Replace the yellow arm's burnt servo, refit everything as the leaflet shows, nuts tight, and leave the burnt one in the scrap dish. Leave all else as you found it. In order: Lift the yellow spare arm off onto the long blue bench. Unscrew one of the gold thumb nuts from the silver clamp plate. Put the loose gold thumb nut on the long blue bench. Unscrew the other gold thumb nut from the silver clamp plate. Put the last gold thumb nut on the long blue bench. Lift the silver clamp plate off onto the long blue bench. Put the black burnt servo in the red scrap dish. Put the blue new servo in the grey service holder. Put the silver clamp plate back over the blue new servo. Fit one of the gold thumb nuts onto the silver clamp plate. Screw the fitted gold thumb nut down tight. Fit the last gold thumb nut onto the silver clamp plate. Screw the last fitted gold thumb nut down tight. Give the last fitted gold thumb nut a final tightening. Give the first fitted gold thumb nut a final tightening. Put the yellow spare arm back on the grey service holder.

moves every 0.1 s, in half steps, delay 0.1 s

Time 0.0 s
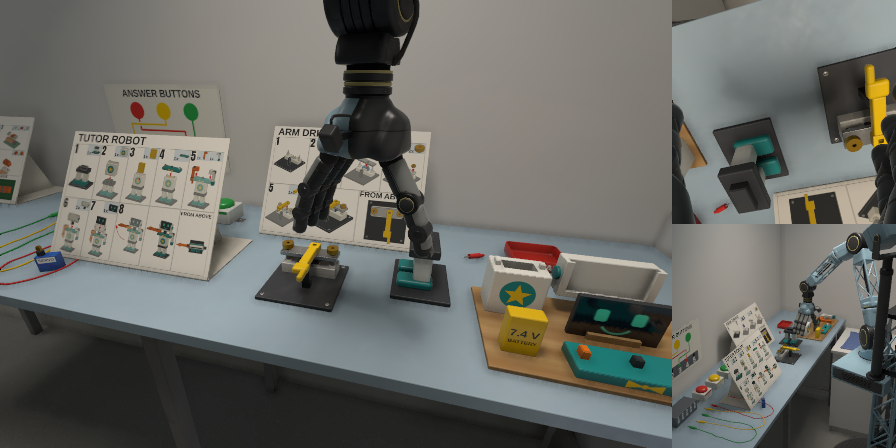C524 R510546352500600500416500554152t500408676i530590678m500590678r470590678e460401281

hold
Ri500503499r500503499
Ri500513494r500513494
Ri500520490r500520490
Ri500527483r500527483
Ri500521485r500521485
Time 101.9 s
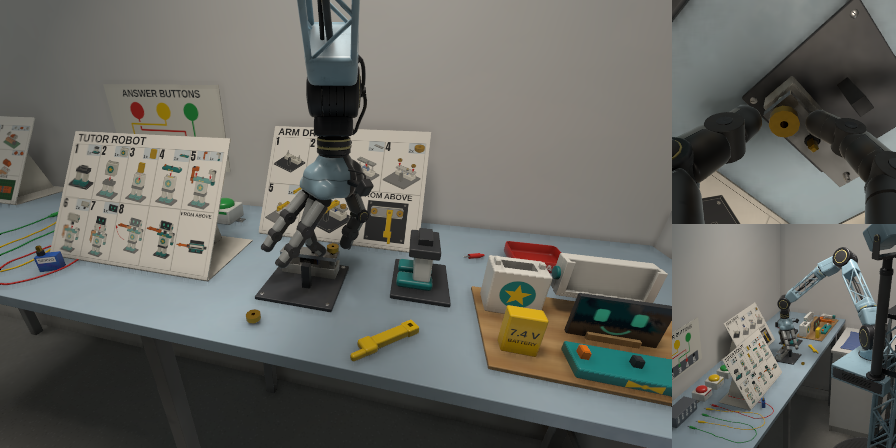C524 R500571387499600499414499449034t500470676i530620661m500528678r470624657e488429299

Rt500505500m500495500
Rt500505500m500495500
Rt500505500m500495500
Rt500505500m500495500
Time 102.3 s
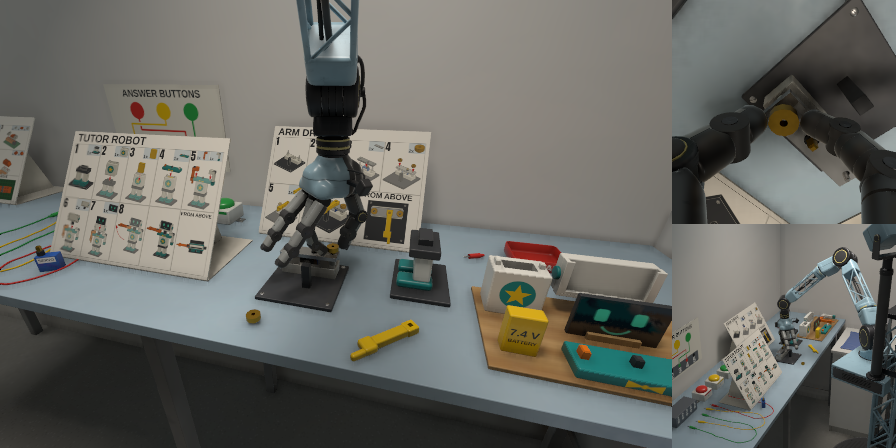C524 R499571387499600499414499449025t500475676i530620661m500523678r470624657e488429299

Rt500502499m500496498
R500500500500494500500t500506498i500502498m500490496r500495504
R500502500500462500500t500510496i500498502m500484493r500493506e520514485
R500500500500426500500t500511496i500494504m500483494r500492506
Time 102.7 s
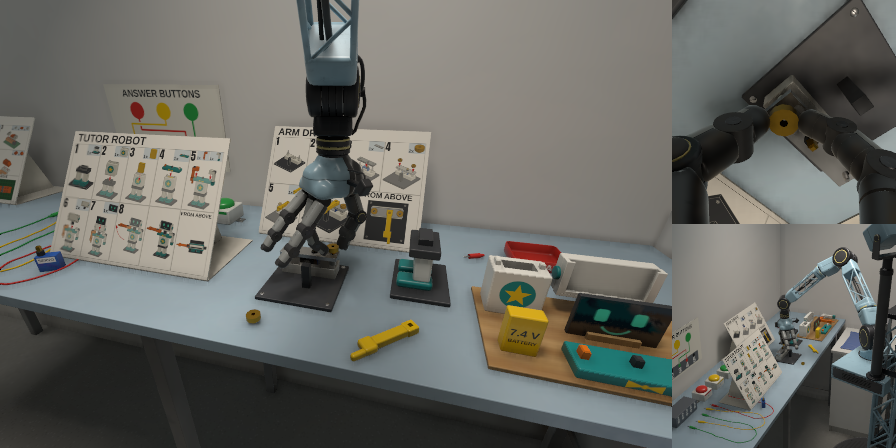C524 R499571387500600499415499447020t500477676i530619662m500521678r470623658e489429299

R500500500500408500500t500511496i500493505m500483494r500492506
R500500500500404500500i500493505r500492506
R500496500500422500500i500492505r500492505
R500490500500460500500i500492505r500492505
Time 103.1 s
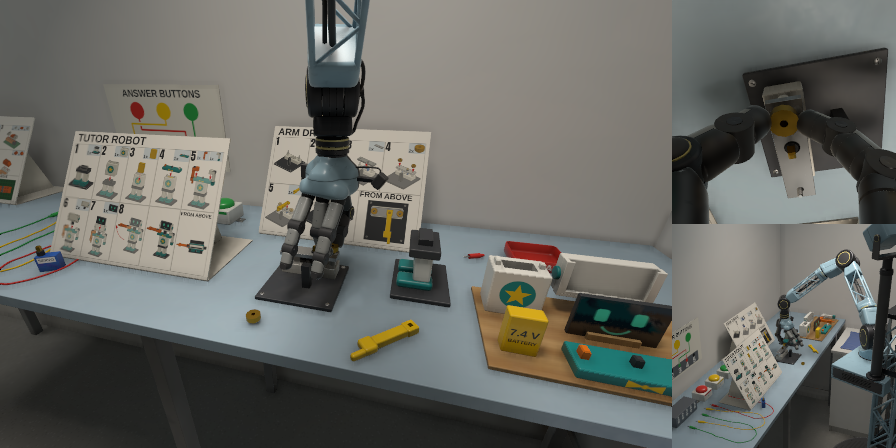C524 R499571388500600499462499408019t500478675i530612667m500520678r470613666e496434294

R498482500i500493504r500492505
R498478500i500494504r500492505
R500478500i500495503r500492504
R500474500r500492504
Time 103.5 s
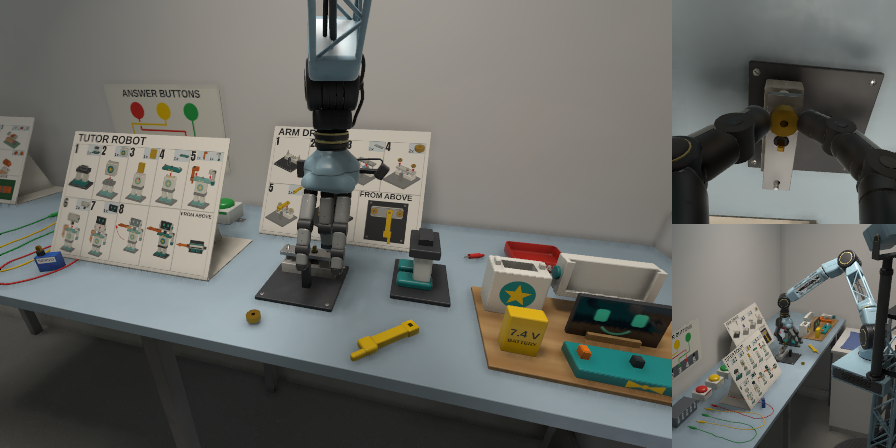C524 R499569388500600499479499402019t500478675i530604672m500520678r470605671e496434292

R500476500i500499500r500494503
hold
R500498500i500499500
Ri500497501
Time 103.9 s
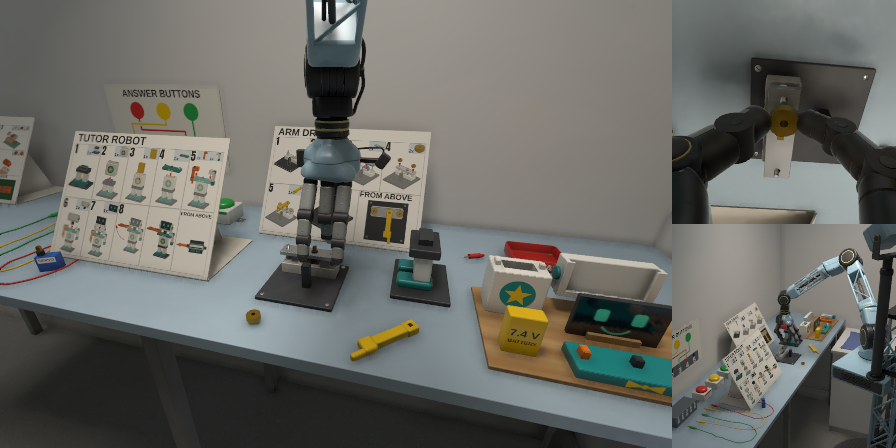C524 R499564387500600499478499402019t500478675i530600674m500520678r470595676e495432291

hold
R499494496i500497501
R494482485
R487474464
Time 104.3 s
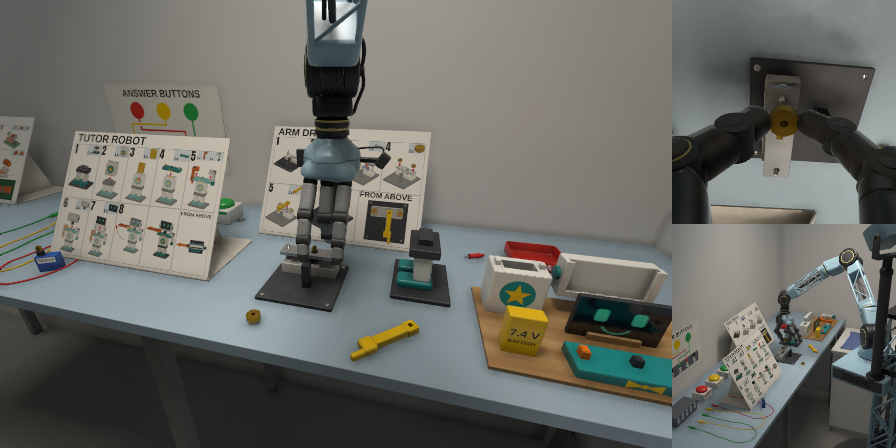C524 R499563387500600499478499402019t500478675i530596676m500520678r470595676e495432291

R478478435498502502500e489466450
R473490414
R471498403496502501500
R467504401496502501500
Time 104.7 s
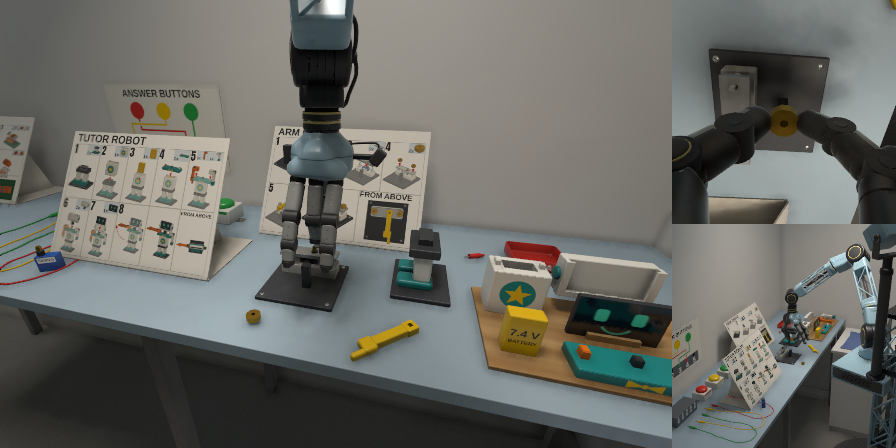C524 R494560372500600498477498403019t500478675i530595676m500520678r470595676e492424281

R467514401496502501500
R473534412496502503500
R480564437
R489584462498502502500
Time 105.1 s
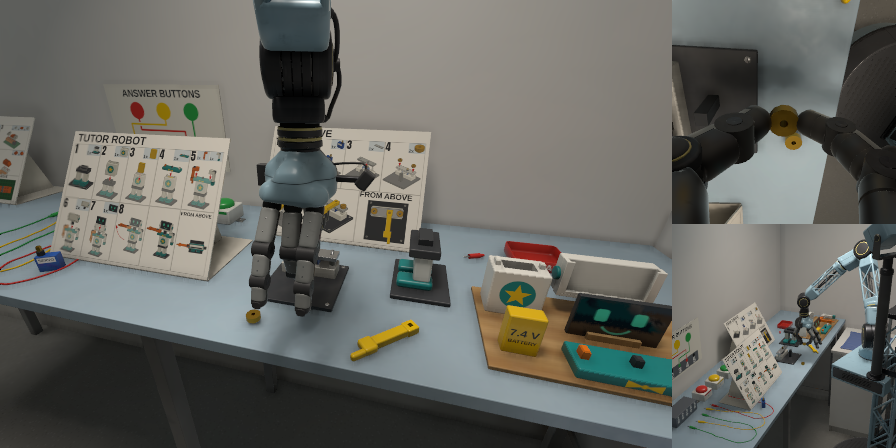C524 R488565353499600496476496403019t500478675i530595676m500520678r470595676e487417271

R494586485
R497572496
R500554500e523534527
R500534500e516524518
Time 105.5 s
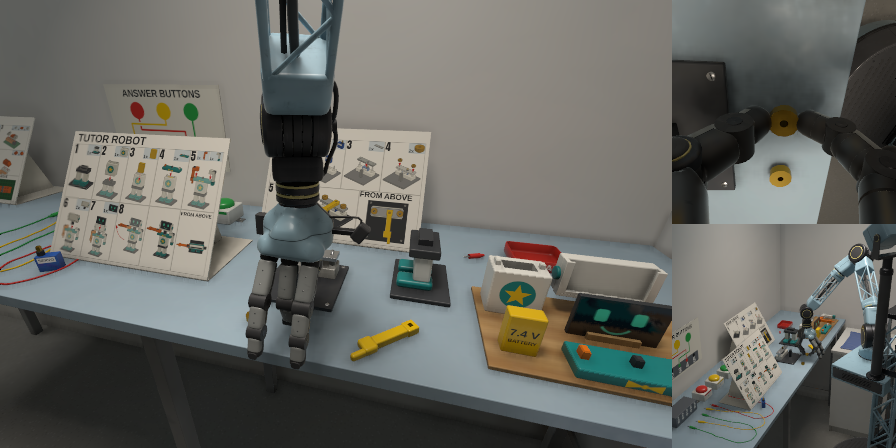C524 R487582349498600495475495403019t500478675i530595676m500520678r470595676e493424277

R500522500e508514513
R500514500e505508511
Re501504506
hold
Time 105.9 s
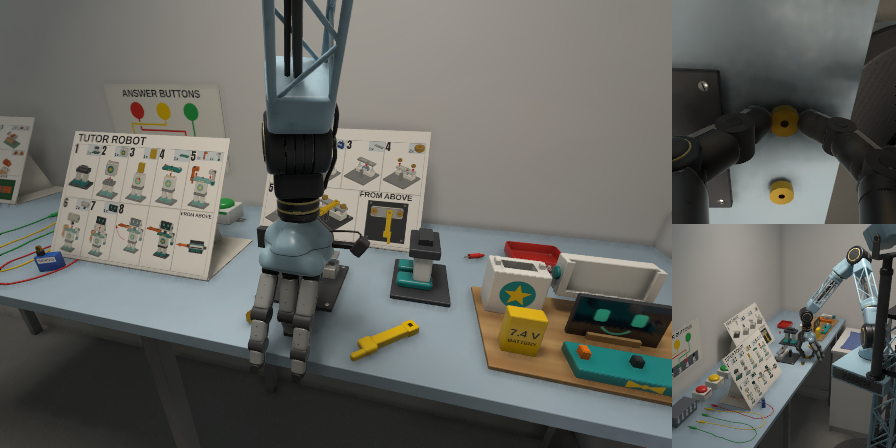C524 R487586350498600496475495403018t500478675i530595676m500520678r470595676e495428279

R500504500498500500500
hold
hold
Rt500505499m500490497
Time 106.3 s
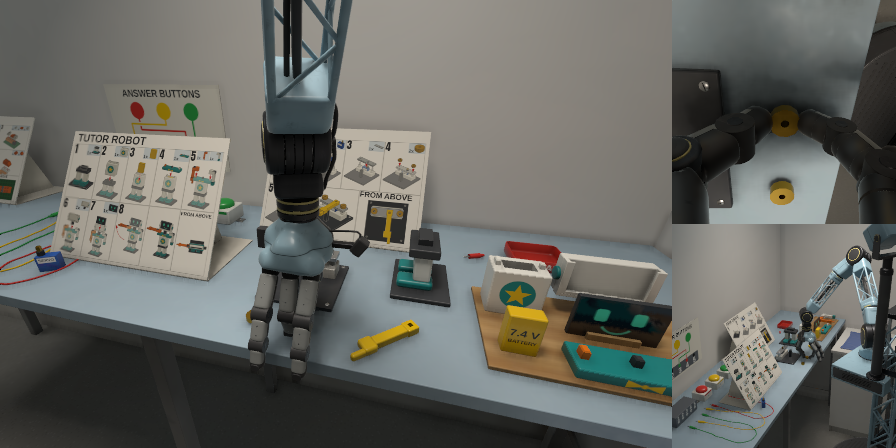C524 R487586350499600495475495403018t500479675i530595676m500521678r470595676e495427280

Rt500501500m500499500
Rt500499500m500500499
Rm500500499
Rt500498500
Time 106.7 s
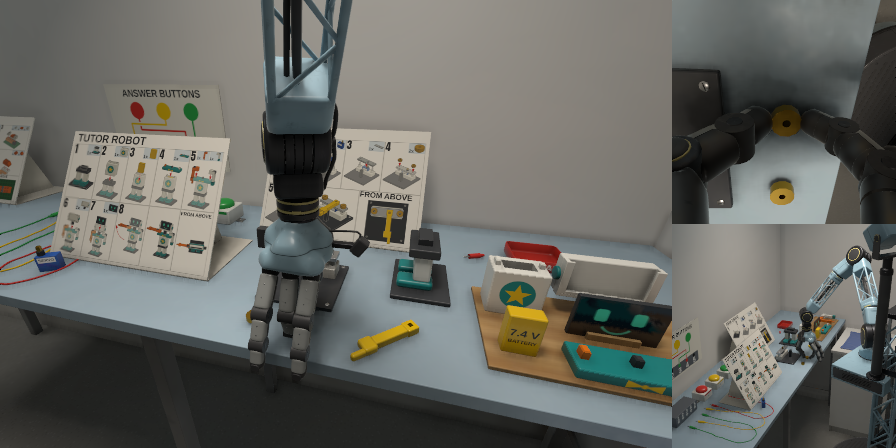C524 R487586350499600495475495403021t500479675i530595676m500523678r470595676e495427280

Rt500497501m500500499
Rt500493501m500503500
Rt500488501i500514492m500507500r500514492
Rt500486502i500517491m500507500r500517491
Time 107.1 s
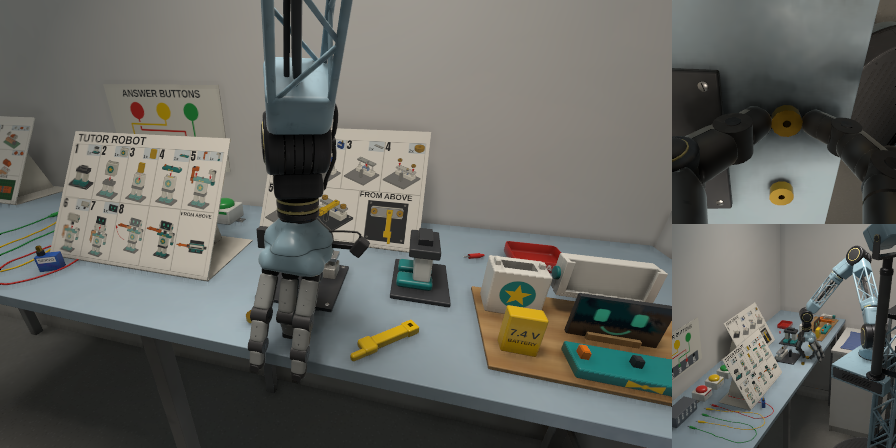C524 R487586349499600495475495403025t500477674i530596676m500525678r470595676e495428280

Rt500485502i500516490m500504500r500517490
Rt500487502i500514490m500501500r500515490
Rt500488502i500513490r500513490
Rt500490502i500509494
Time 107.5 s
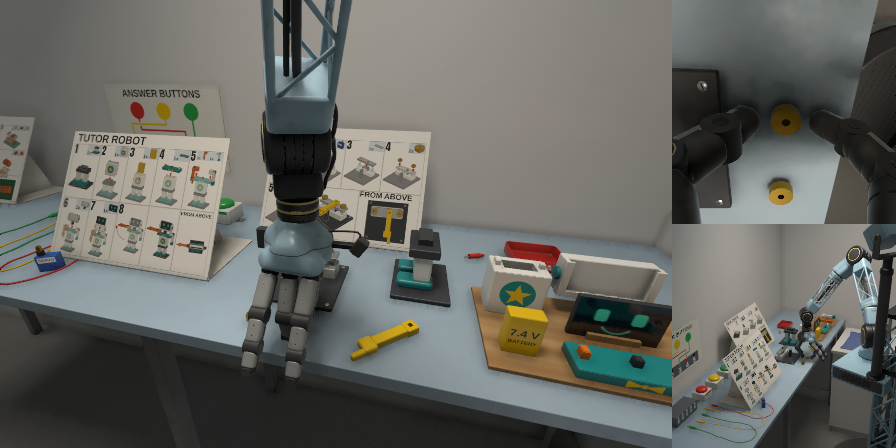C524 R487586349499600495475495403039t500468674i530617663m500530678r470618663e495427280

Rt500491503i500505496
Rr500502498
Ri500502498
R500496500r500501499
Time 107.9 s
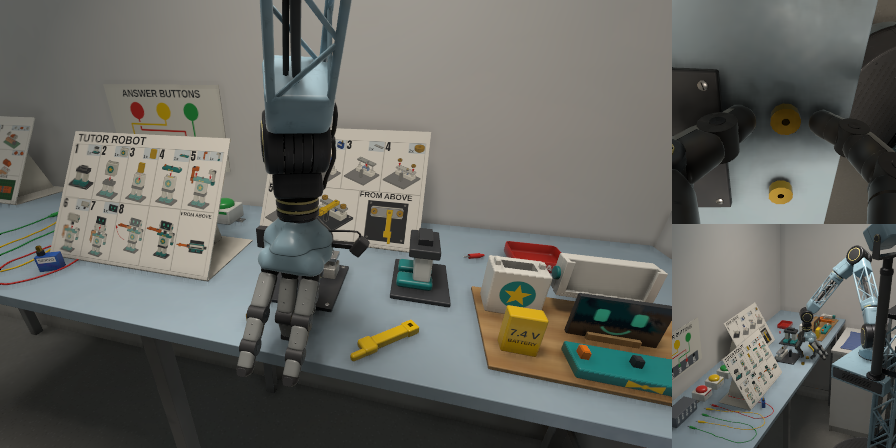C524 R487586349499600496475495403042t500465675i530621660m500530678r470624658e495427279

R500480500t500494502
R500454500t500500501
R500426500t500506499
R501412508t500507499
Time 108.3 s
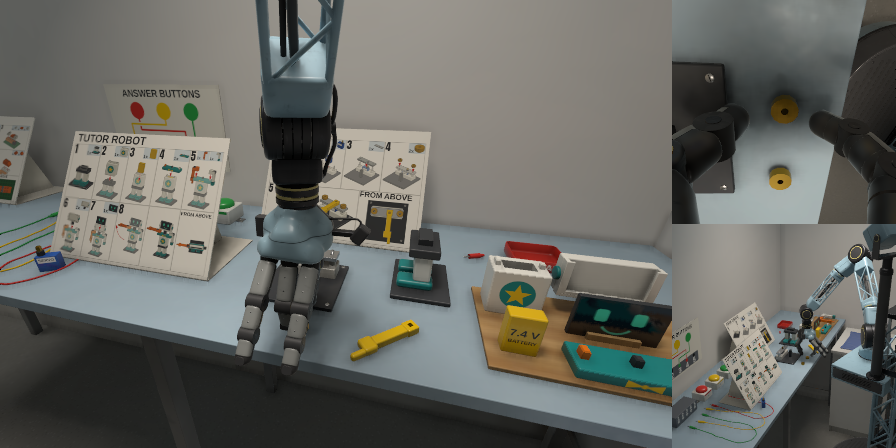C524 R487579350499600495475495403046t500461677i530623659m500530678r470624657e493424277

R501410524
R500424548t500503499
R498450576e501508524
R497474596e515528550
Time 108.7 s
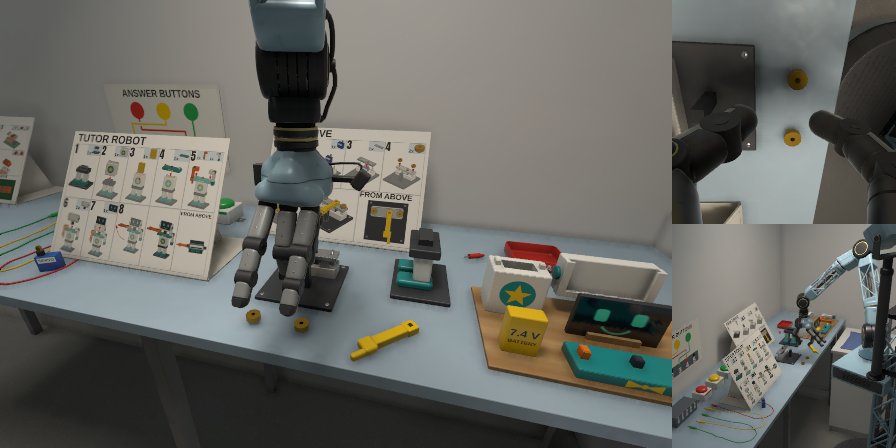C524 R487563354499600495475495403041t500466676i530623658m500530678r470624657e486417272

R498490603
R498498605
R498506605
R498522593
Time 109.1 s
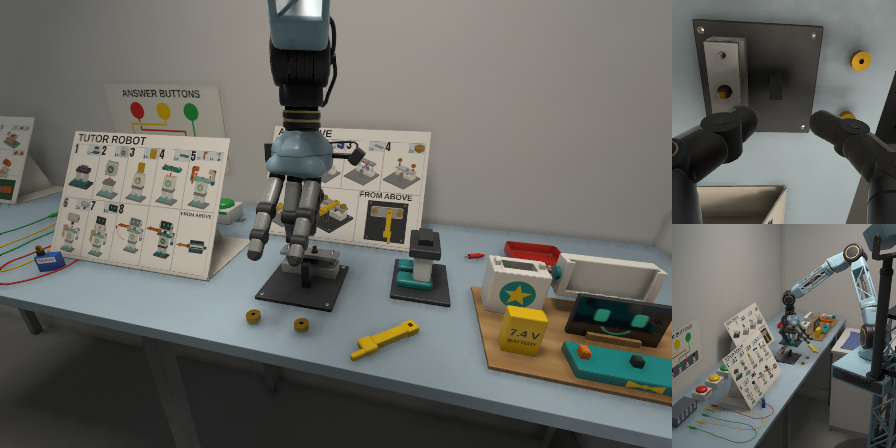C524 R487560378498600494475494403040t500467676i530623658m500530678r470624657e489424285

R497546566
R499560538
R502558516
R502546502
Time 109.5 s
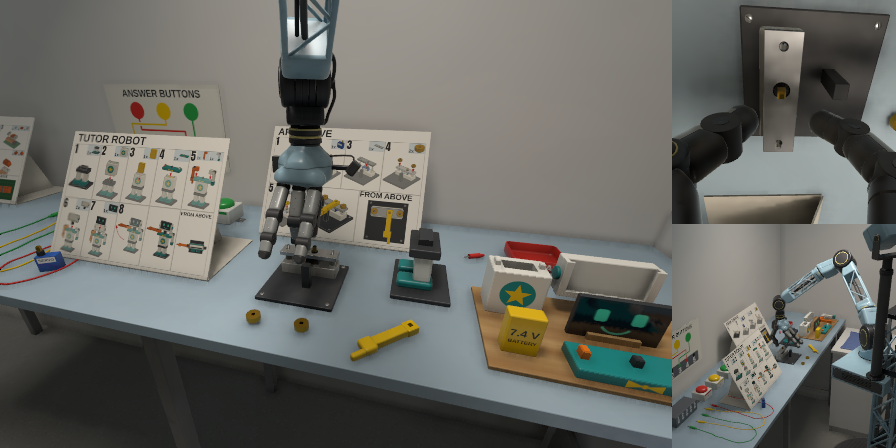C524 R486569391498600494475494403040t500467676i530623658m500530678r470624657e493434299

R498534498
R498524498
hold
hold
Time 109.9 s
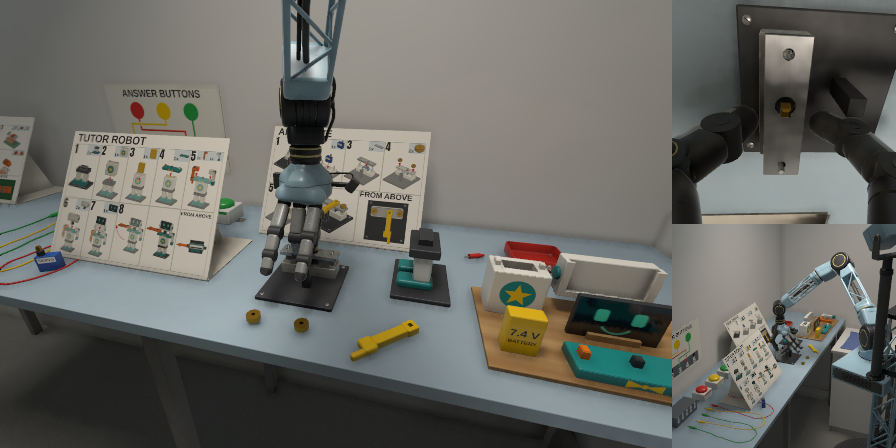C524 R486576391498600494475494403040t500467676i530623658m500530678r470624657e494437302

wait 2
Rt500503500i500502498m500497500
R498500500t500505500m500495500
Rt500505500m500495500
Rt500505500i500502498m500495500
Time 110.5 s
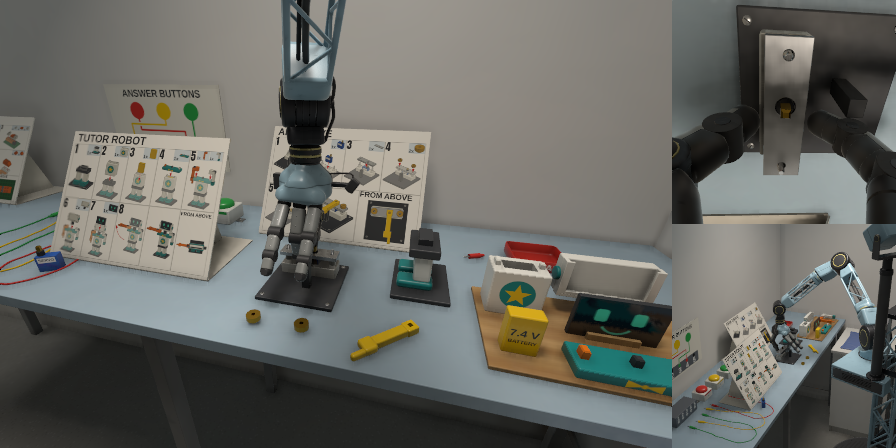C524 R486576391499600495475495403035t500469676i530623659m500528678r470624657e494437302

Rt500505500m500495500
Rt500504499i500502498m500493498r500499501
Rt500512496i500499501m500481493r500494505
R500498500t500520492i500496504m500469486r500493506
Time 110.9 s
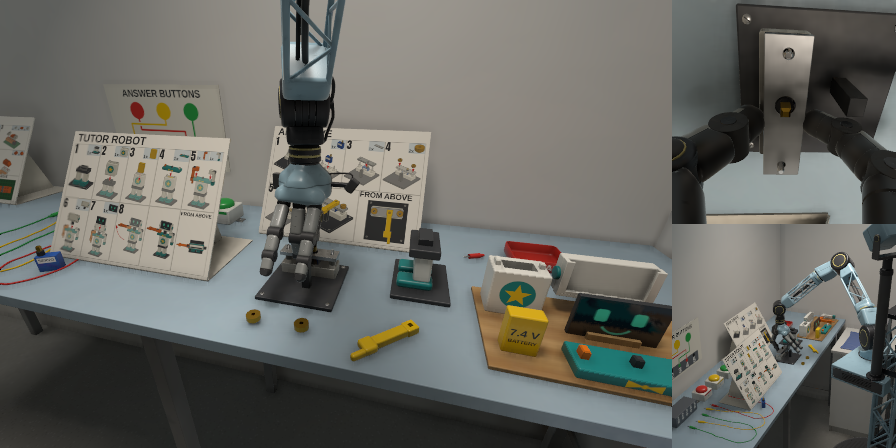C524 R486576391499600495475495403028t500473676i530621660m500524678r470624658e494437302

R500490500t500521491i500492506m500468485r500492506
R498480500t500523491i500492506m500467485r500492506
R498472500i500492506r500492506
R500470500i500492505m500466485r500492505
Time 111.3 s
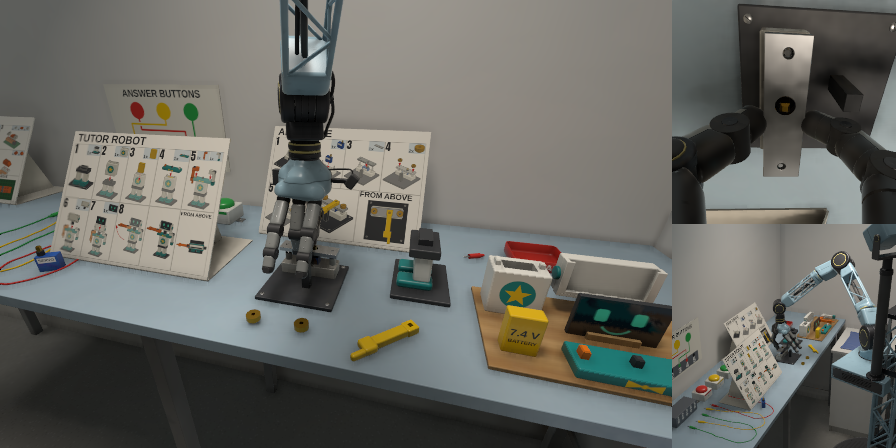C524 R486573391499600495475495403025t500474675i530613666m500523677r470614665e494436302

R498466500i500493504r500492505
R500464500i500495503r500492505
R500474500i500494503r500492505
Ri500494503r500492504
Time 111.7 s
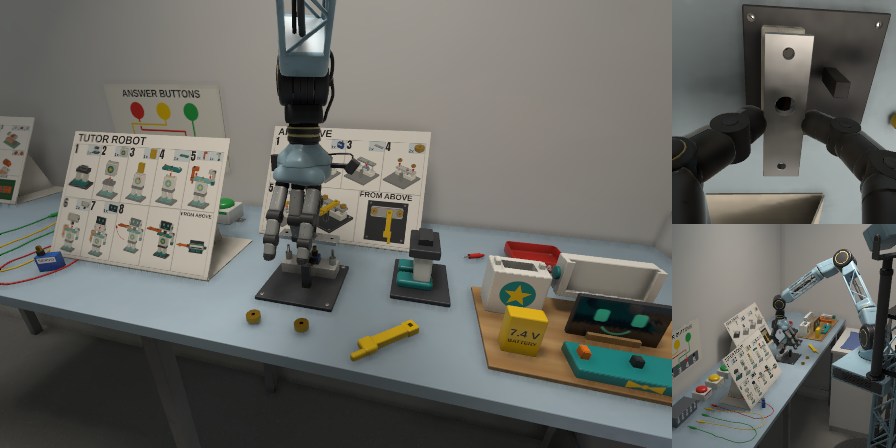C524 R486566391499600495475495403025t500475675i530605672m500523677r470604672e492432299

hold
Ri500495502r500496502
R498496498i500495502r500497501
R497482492e500492486
R495468479
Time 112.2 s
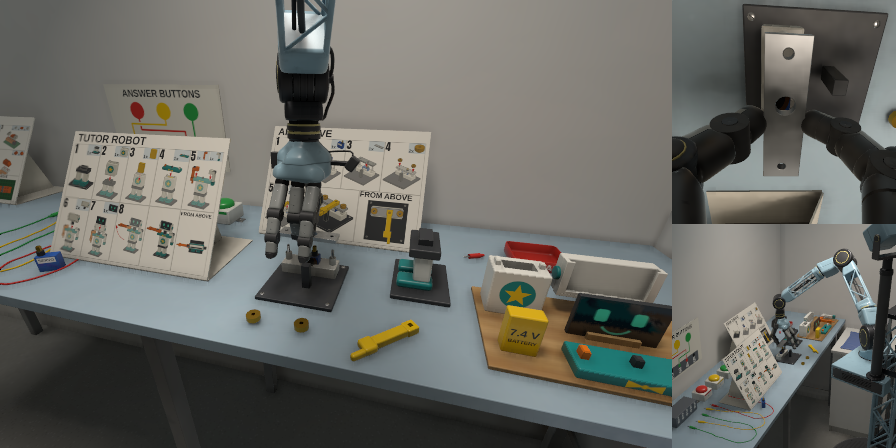C524 R486566391499600495475495403025t500475675i530597675m500523677r470596676e491432299

R489468450
R478476422500500498500
R473488404
R471496397500500498500
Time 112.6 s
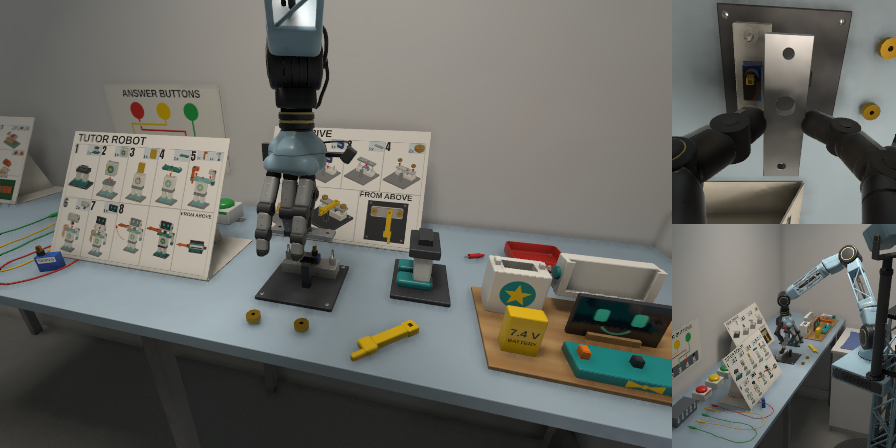C524 R483560381500600495475495403025t500475675i530596676m500523677r470595676e488424290

R472504395
R473512400
R478534422498500500500
R486554452
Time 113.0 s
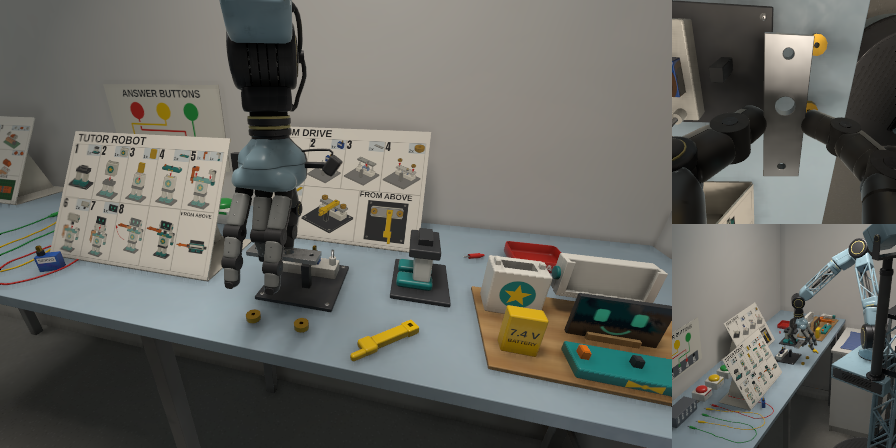C524 R477561359501600496475496403025t500475675i530596676m500523677r470595676e481414277

R493556477
R499544492
R500522500
hold
